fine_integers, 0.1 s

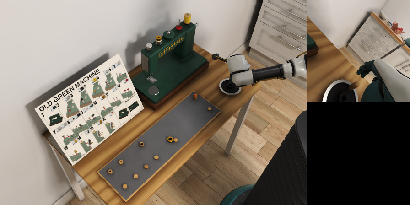R 221 -564 83, -3 -5 -100, -50 -86 6, 73, tips 15 3 124, 23 90 125, 7 91 126, -10 40 66, -21 39 60. Base. Camera 619 471 1222, 0 -61 -80, -100 0 0
22099,-56372,8254,29790,-8035,-273,7268,1494,278,12412,2332,9026,12506,662,9067,12569,-1002,4003,6634,-2129,3905,5994,0,0,0

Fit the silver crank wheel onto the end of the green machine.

21950,-56155,7502,29092,-10356,-337,7300,1505,253,12411,2329,9045,12505,657,9023,12519,-985,4006,6657,-2099,3909,6005,18,7,1
